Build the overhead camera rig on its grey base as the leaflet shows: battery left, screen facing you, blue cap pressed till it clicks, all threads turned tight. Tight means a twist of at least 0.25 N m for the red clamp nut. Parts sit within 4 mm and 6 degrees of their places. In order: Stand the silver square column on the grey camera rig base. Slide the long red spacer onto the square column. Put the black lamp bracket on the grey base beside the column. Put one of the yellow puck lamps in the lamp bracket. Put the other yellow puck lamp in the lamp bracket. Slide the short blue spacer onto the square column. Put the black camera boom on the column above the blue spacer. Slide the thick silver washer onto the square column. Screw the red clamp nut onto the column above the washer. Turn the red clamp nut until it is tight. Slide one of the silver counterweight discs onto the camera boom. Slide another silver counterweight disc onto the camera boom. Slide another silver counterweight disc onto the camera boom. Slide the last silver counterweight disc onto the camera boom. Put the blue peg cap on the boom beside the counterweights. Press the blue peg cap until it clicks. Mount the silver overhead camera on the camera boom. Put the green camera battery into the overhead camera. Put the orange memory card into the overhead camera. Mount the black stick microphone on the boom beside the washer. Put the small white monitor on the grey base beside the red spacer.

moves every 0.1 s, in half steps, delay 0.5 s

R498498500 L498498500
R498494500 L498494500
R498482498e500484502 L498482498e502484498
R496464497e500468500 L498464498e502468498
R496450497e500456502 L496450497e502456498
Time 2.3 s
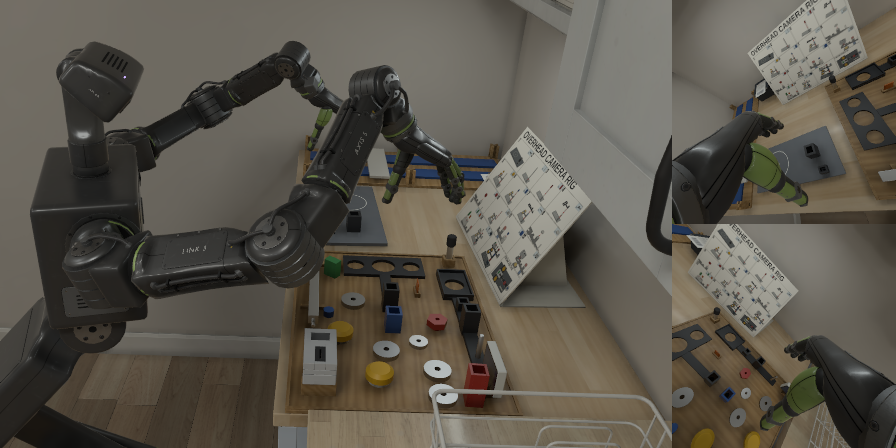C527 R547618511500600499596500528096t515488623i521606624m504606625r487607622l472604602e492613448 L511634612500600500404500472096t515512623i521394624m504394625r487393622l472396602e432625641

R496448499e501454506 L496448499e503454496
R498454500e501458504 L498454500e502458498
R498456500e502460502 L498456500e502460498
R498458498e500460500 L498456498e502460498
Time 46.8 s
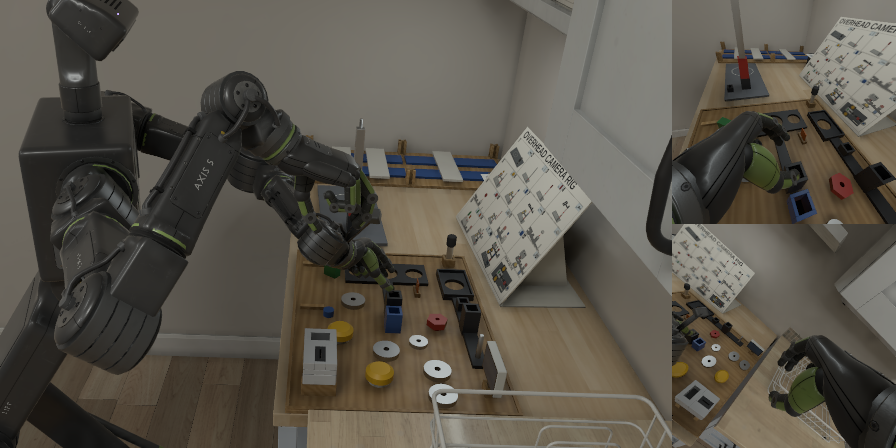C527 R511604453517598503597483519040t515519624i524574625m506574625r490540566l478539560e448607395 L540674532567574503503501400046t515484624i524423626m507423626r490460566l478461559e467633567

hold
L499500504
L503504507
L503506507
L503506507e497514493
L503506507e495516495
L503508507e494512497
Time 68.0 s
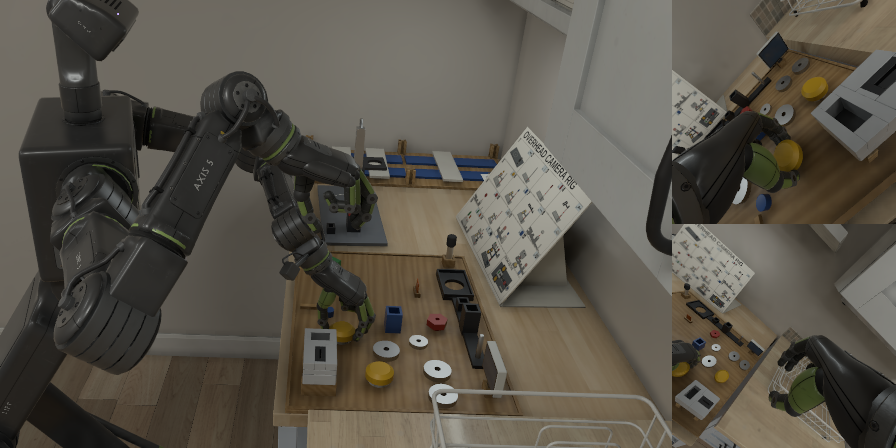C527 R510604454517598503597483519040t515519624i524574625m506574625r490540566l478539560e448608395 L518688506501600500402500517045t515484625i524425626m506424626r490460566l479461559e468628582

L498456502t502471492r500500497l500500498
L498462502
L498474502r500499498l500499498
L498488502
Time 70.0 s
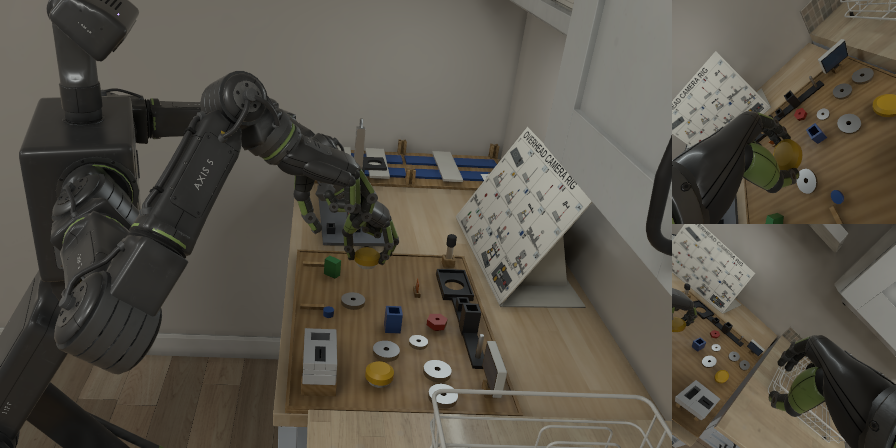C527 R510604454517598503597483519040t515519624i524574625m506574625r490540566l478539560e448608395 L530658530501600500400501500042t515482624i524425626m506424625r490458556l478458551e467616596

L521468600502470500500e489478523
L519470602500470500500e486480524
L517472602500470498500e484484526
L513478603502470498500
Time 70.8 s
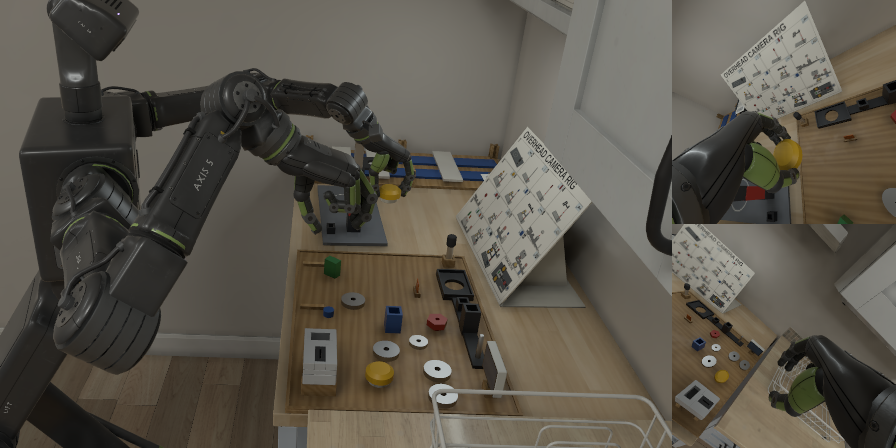C527 R510604453517598503597483519040t515519624i524574625m506574625r490540566l478539560e448608395 L541642573501600501409501460042t515482624i524425626m506424625r490458556l478458551e460607611

L502492609500472500500e490492513
L498498607502472500500e493490509
L494502606502474498500
L492506606502476498500
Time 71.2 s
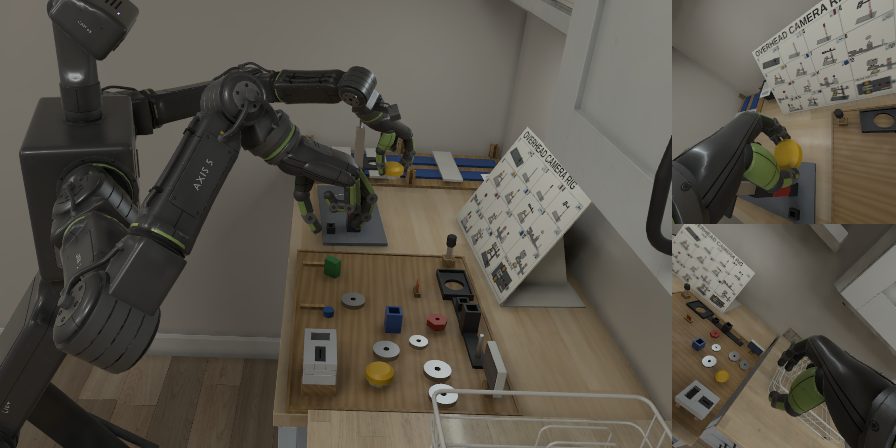C527 R510604454517598503597483519040t515519624i524574625m506574625r490540566l478539560e448608395 L544638598501600503422502438042t515482624i524425626m506424625r490458556l478458551e457605617

L488512607502476500500
L484518605502478500500
L481522602500478500500
L480530596500482500500
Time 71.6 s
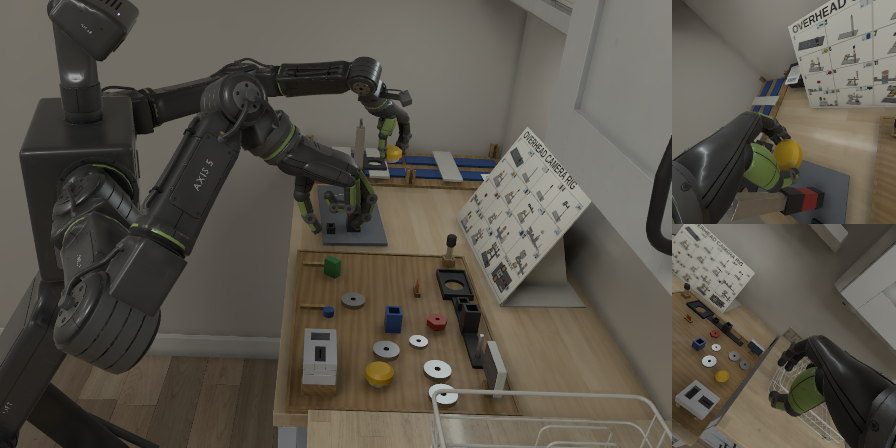C527 R510604454517598503597483519040t515519624i524574625m506574625r490540566l478539560e448608395 L544638619500600503434502425042t515482624i524425626m506424625r490458556l478458551e455604619

L477536588502486498500
L480540566502490498500
L486542538e493514509
L491532517
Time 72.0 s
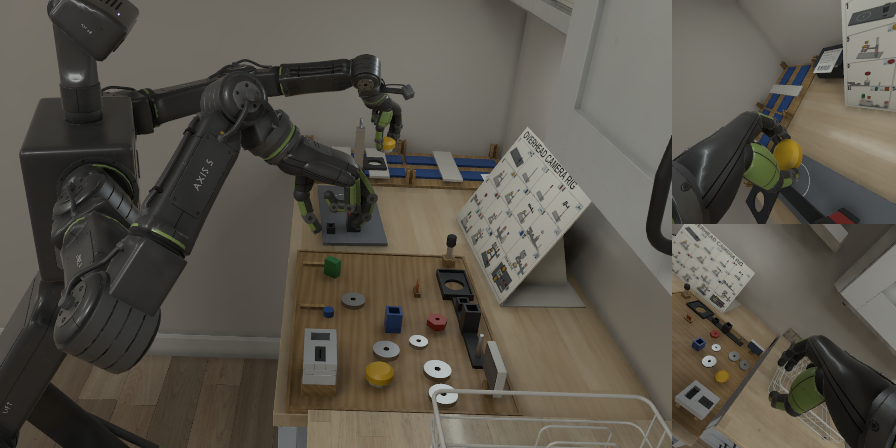C527 R510604454517598503597482519040t515519624i524574625m506574625r490540566l478539560e448608395 L542642645499600503450502413042t515482624i524425626m506424625r490458556l478458551e453607623

hold
hold
hold
hold
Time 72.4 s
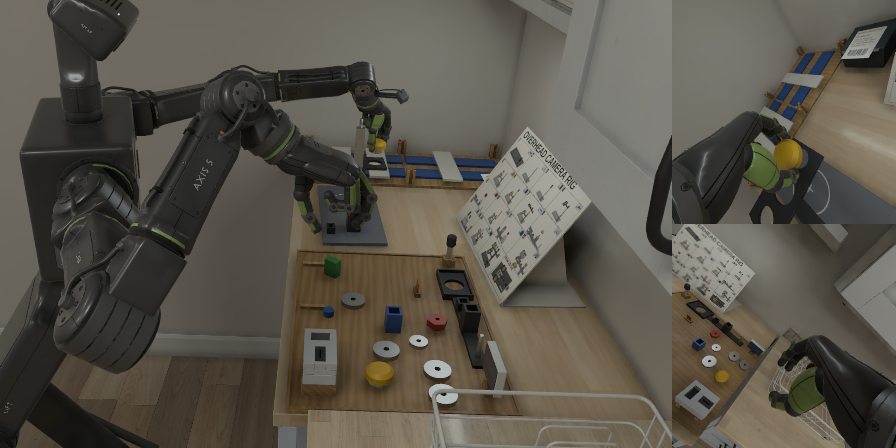C527 R510604454517598503597482519040t515519624i524574625m506574625r490540566l478539560e448608395 L538650659499600504457503410042t515482624i524425626m506424625r490458556l478458551e451610625

hold
hold
L498502502498500498500
L500508502494500497500
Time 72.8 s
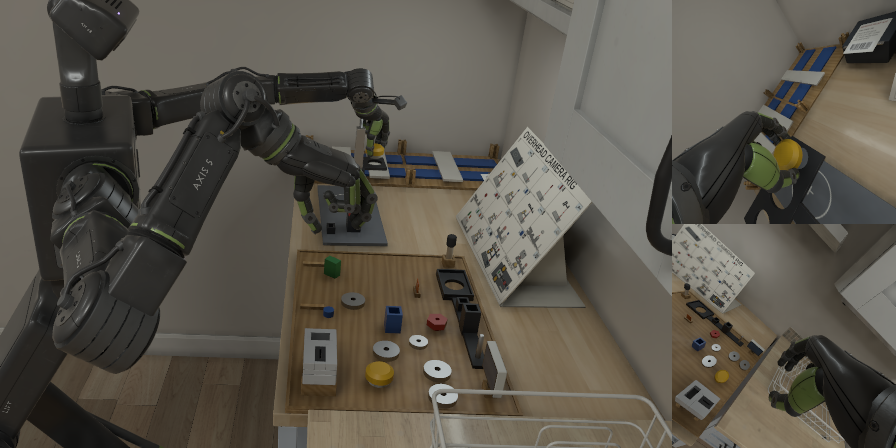C527 R510604454517598503597483519040t515519624i524574625m506574625r490540566l478539560e448608395 L538653660499600504457503410042t515482624i524425626m506424625r490458556l478458551e451611626

L500510502494500497500
L500508502494500497500t501472493i498515497m500514496r500499499
L498508502496500497500
L498510502
L496510501
L496510499
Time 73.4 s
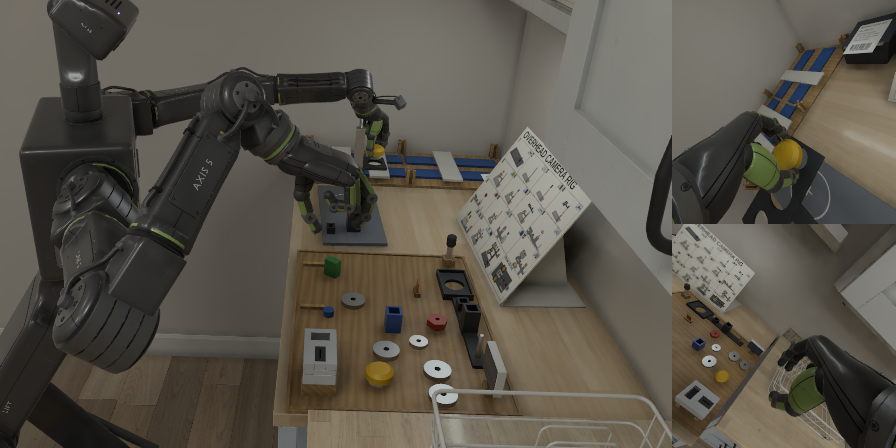C527 R510604454517598503597483519040t515519624i524574625m506574625r490540566l478539560e448608395 L538654660500600502457502410042t515482624i524425626m506424625r490458556l478458551e450612626

L496508499
L498508500
L498510500
L498510500
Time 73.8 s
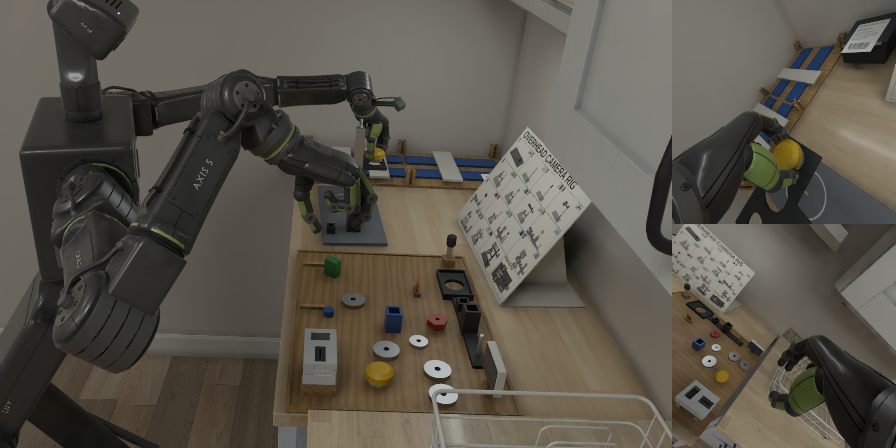C527 R510604454517598503597483519040t515519624i524574625m506574625r490540566l478539560e448608395 L539657660502600500457501410042t514482624i524425626m506424625r490457556l478458551e450613627

L496508499
L496498499
Lt503473493i498514497
hold
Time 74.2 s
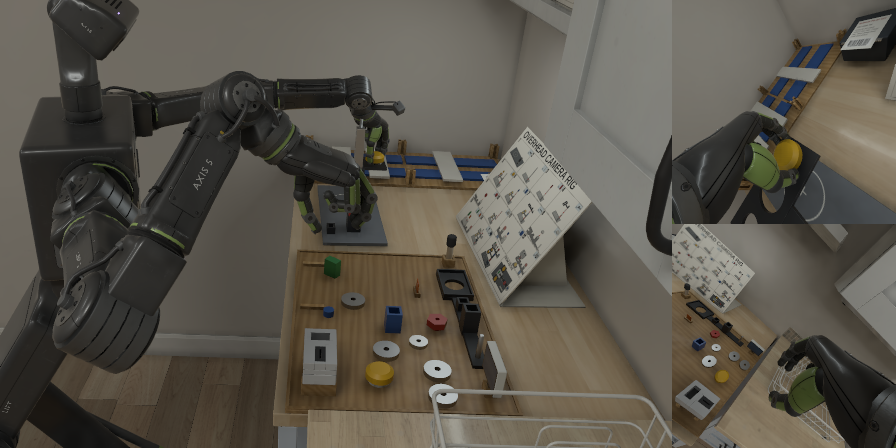C527 R510604454517598503597483519040t515519624i524574625m506574625r490540566l478539560e448608395 L539659660502600500457501410042t514482624i524425626m506424625r490457556l478458551e450614627

hold
hold
hold
Lt501483497i499509499m500509498
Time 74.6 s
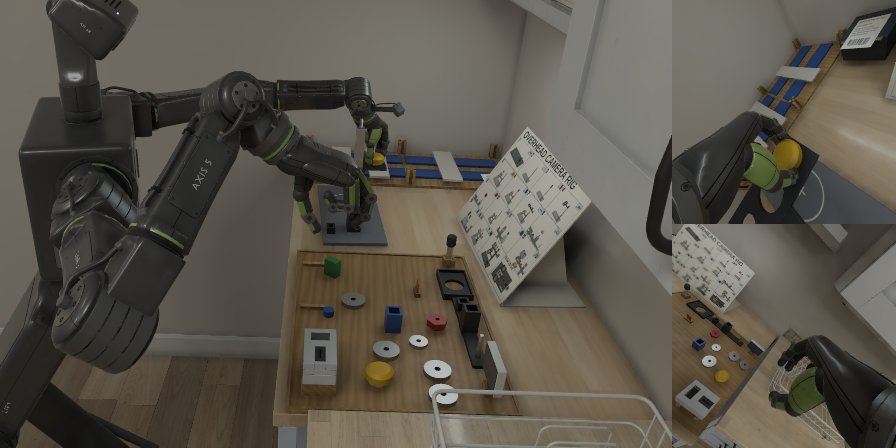C527 R510604454517598503597482519040t515519624i524574625m506574625r490540566l478539560e448608395 L539659660502600500457500410042t514482624i524425626m506424625r490457556l478458551e450615626

Lt500497500i500502500m500502500
Lt500502500i500498500m500498500
Lt500504500i500496500m500496500
Lt500508500i500493500m500493500r500501501l500501501
Lt501509500i500492500m500492500r500501502l500500503
Li500496500m500496500r500502506l500501504
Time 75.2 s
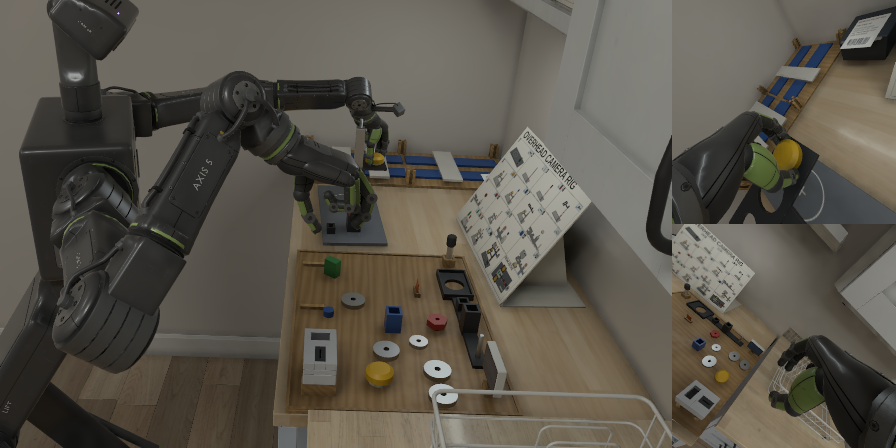C527 R510604454517598503597483519040t515519624i524574625m506574625r490540566l478539560e448608395 L539659660502600500457501410042t514482624i524425626m506424625r490457556l478458551e450615627

Lr500501504l501503504
L498488502r500503504l501502504
L498462502r500502503l501501504
L488436498500502498500t500499500r500501503
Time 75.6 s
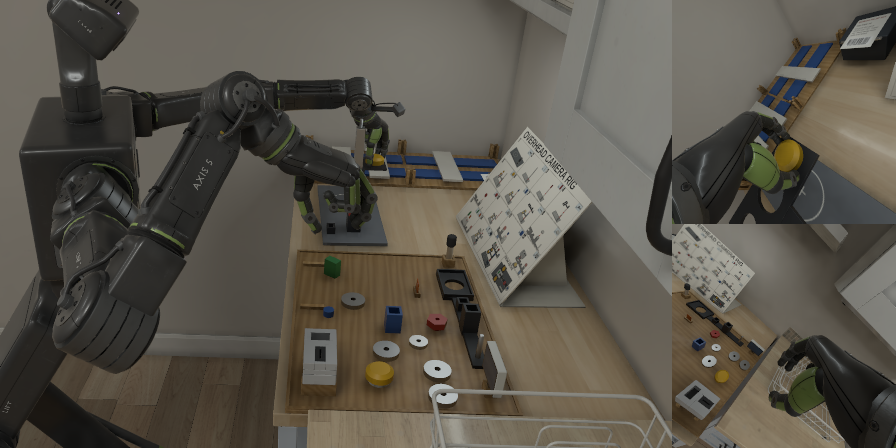C527 R510604454517598503597483519040t515519624i524574625m506574625r490540566l478539560e448608395 L539659660502600500457500410055t514488625i524418626m506418626r490458556l478459552e450615627

L465422491500506498500t500498500
L440420485502510498500r500499501
L420428480502518498500t500498500r500499501
L410438479504522499500r500499501e412482564
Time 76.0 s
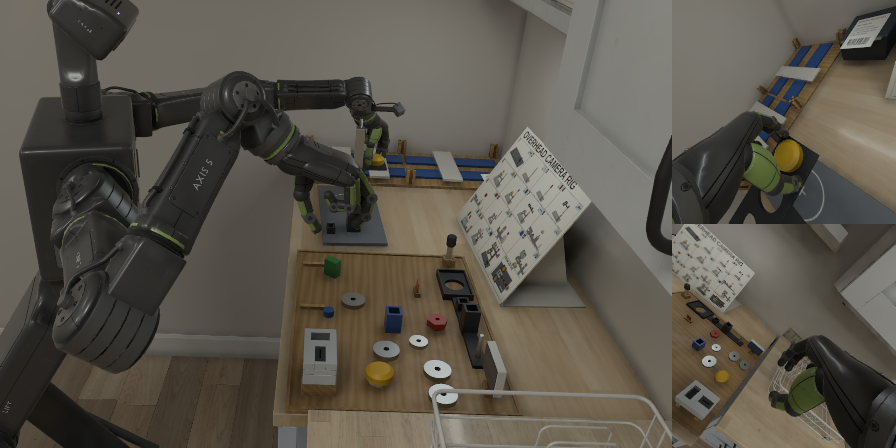C527 R510604454517598503597483519040t515519624i524574625m506574625r490540566l478539560e448608395 L539659660502600500457500410062t515493624i524416626m506415626r490460561l479461556e450614626

L407444476504526499500r500499501e411484555
L407448472504528499500r500500501e408488547
L405448472504530499500
L403450471504532499500
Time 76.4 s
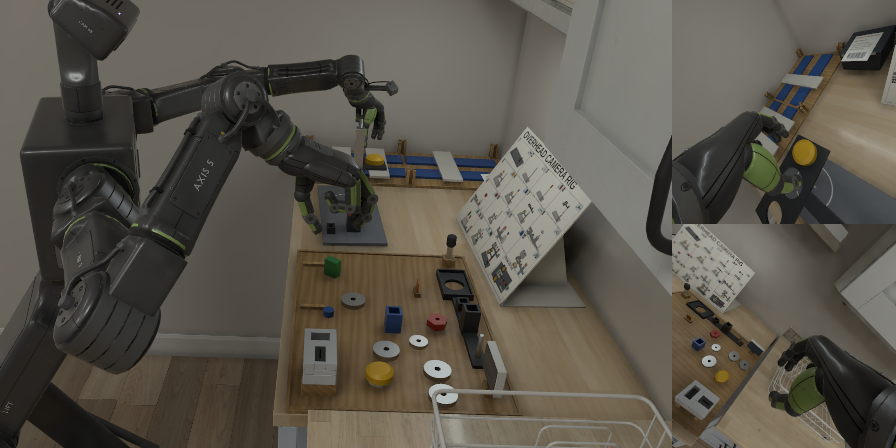C527 R511604453517598504597483519040t515519624i524574625m506574625r490540566l478539560e448608395 L532644658503600501453502412061t515491624i524416626m506415626r490461564l479461559e443609634

L403450473503532496500
L403452473503530496500
L403450473503530496500
L403452471503530496500
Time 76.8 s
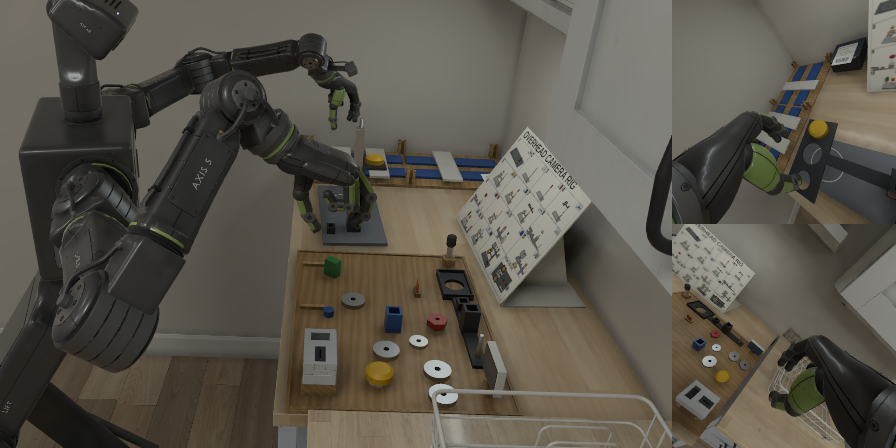C527 R510603454517598503597482519040t515519624i524574625m506574625r490540566l478539560e448608395 L513631652506600504438507422060t515490624i524416626m506415626r490460566l479461559e422606647

L403452471503528496500
L405452472503526496500
L411456475502522498500
L422462478500518498500
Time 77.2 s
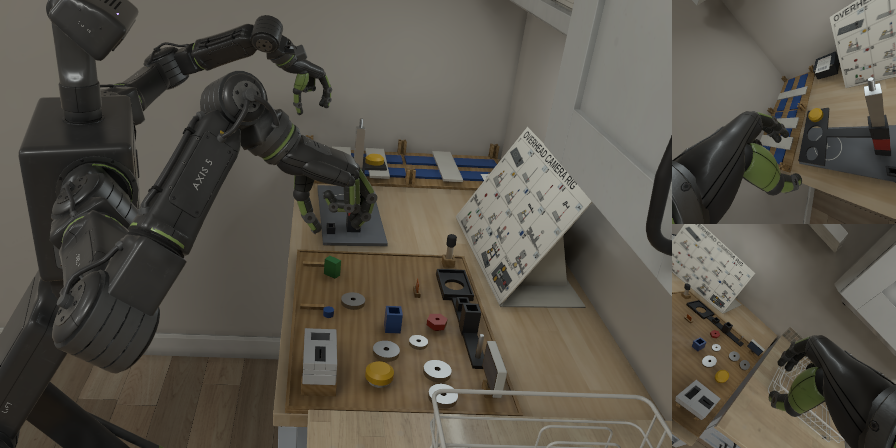C527 R510603454517598503597483519040t515519624i524574625m506574625r490540566l478539560e448608395 L493621646510599506422512439060t515490624i524416626m506415626r490460566l479461559e402606653

L438468483500512500500
L457476488500506500500
L481488493
L496496497
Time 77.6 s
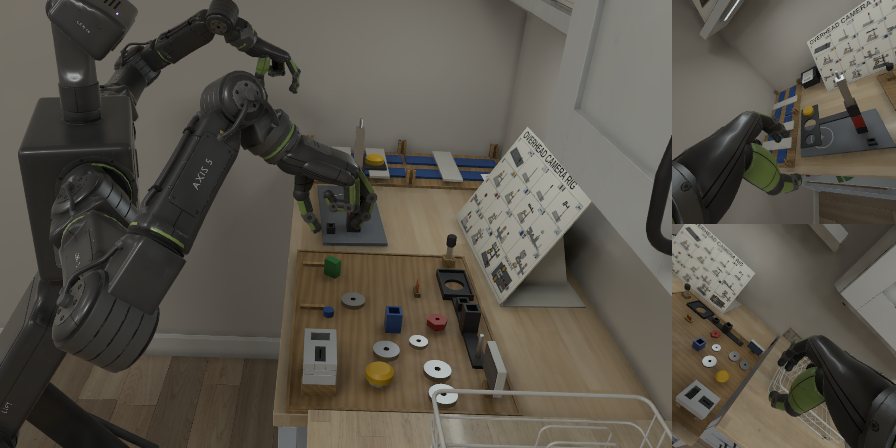C527 R510603454517598503597483519040t515519624i524574625m506574625r490540566l478539560e448608395 L473611640515599507412516456060t515490624i524416626m506415626r490460566l479461559e385607654

hold
hold
hold
hold
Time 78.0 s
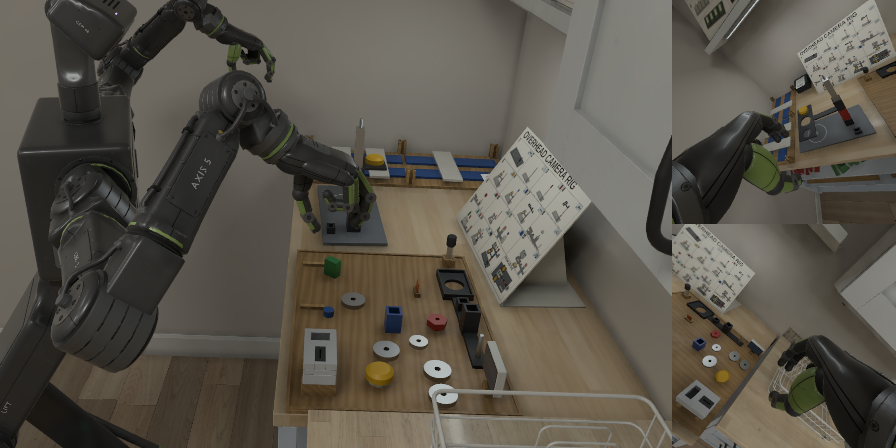C527 R510603454517598503597482519040t515519624i524574625m506574625r490540566l478539560e448608395 L459605636517598507408518465060t515490624i524416626m506415626r490460566l479461559e376609653

hold
L500498498
hold
hold
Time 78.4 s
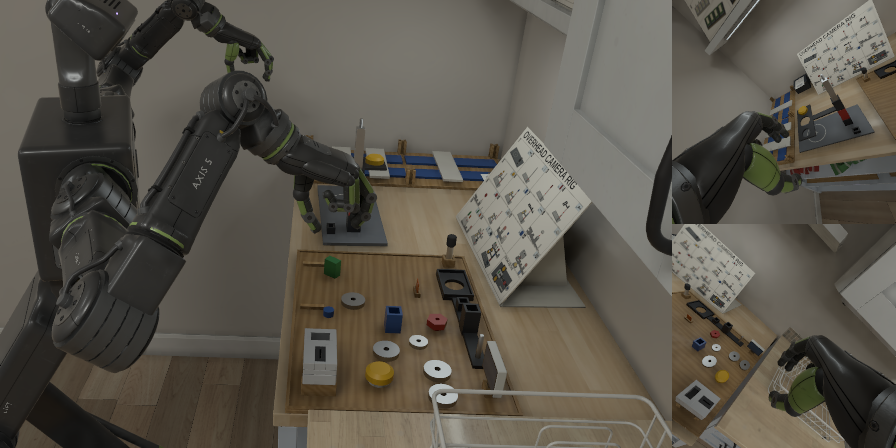C527 R510603454517598503597482519040t515519624i524574625m506574625r490540566l478539560e448608395 L459604636516598506408518465060t515490624i524416626m506415626r490460566l479461559e376609653

hold
B501502500
B504509500
B509520501
B515532501
B520542501
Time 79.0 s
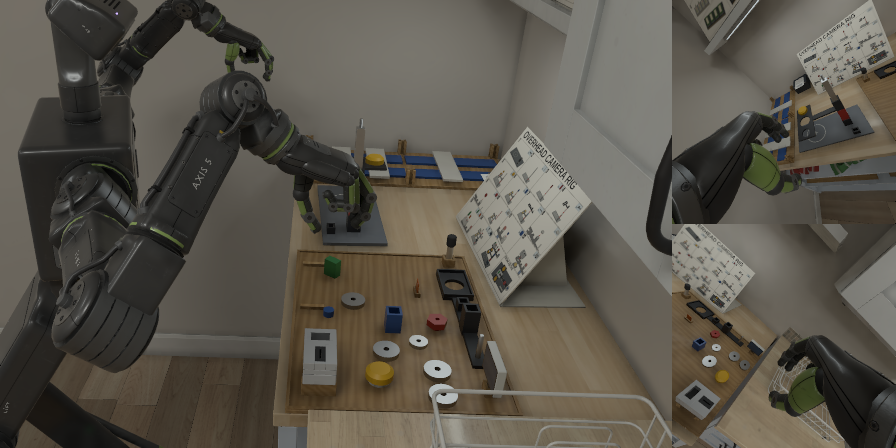C527 R510603454517598503597482519040t515519624i524574625m506574625r490540566l478539560e448608395 L459604636516598506408518465060t515490624i524416626m506415626r490460566l479461559e376608653

B524550501
B526555502
B526556502
B526555502
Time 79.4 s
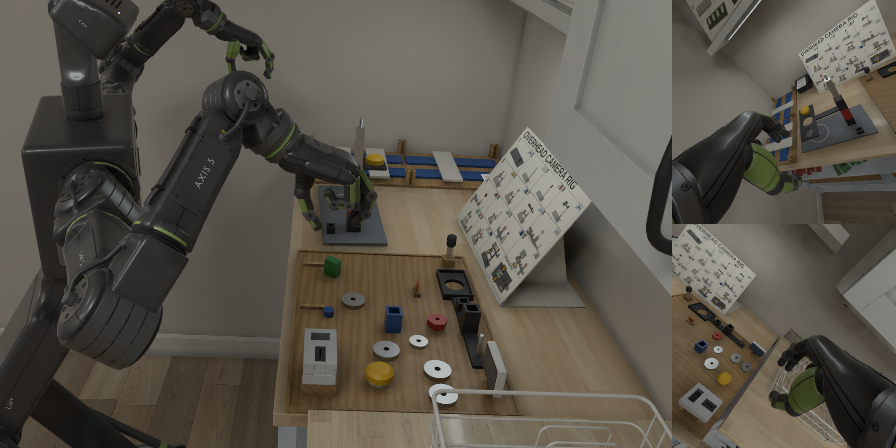C527 R511604461517598504597482519040t515519624i524574625m506574625r490540566l478539560e450608404 L459603643517598507408518465060t515490624i524416626m506415626r490460566l479461559e377609661

B525553502
B522547501
B518539501
B513529501
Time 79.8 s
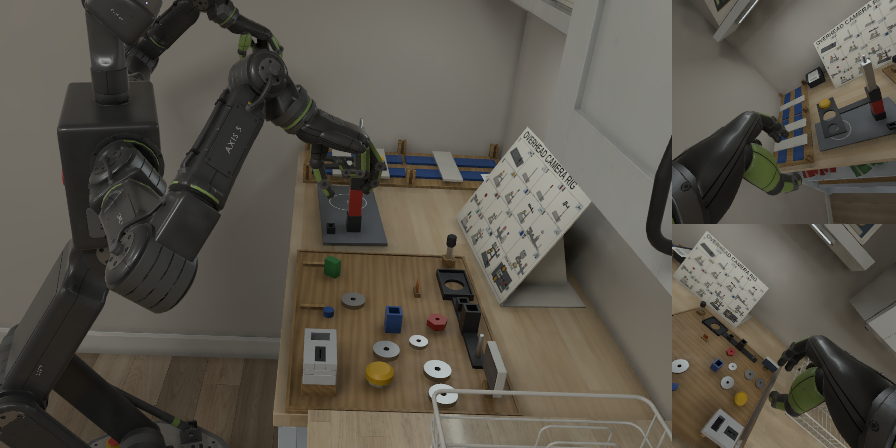C527 R515603486517598503597482519040t515519624i524574625m506574625r490540566l478539560e454607423 L463605667516598506408517464060t515490624i524416626m506415626r490460566l479461559e379609680

B508517501
hold
hold
hold
